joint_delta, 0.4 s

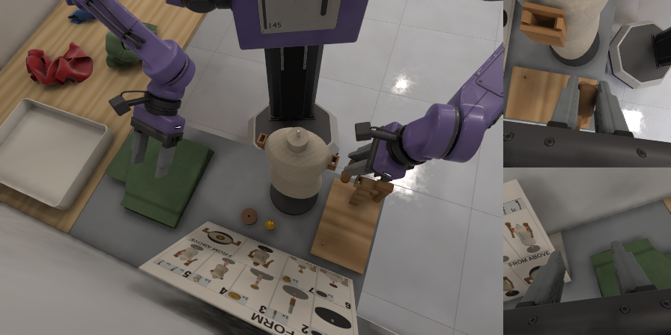R joints 158 56 30 127 41 84 71, 533 -327 1037, 66 -37 -65, -49 -87 0, 58. L joints 117 40 65 90 110 88 -97, 516 109 985, -15 -42 -89, -94 35 -1, 23. Torso joints 685. Base. Camera 757 -38 1559, -38 -12 -92, -3 99 -12

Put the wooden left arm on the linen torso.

R500500500500500499500500 L574500557618530496643477 B500500500
